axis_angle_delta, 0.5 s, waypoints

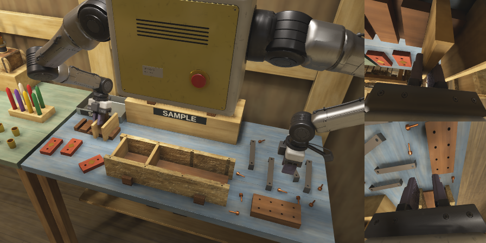R 130 -345 188, 1 0 -100, -100 -1 -1, 27. L 274 486 75, -42 2 -91, -4 -100 0, 13. Base. Camera -639 -188 888, 77 22 -60, 30 -95 2

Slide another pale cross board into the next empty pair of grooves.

left position: -0.3 -0.8 6.4; gripper: 0.0
base: 0.0 0.0 0.0
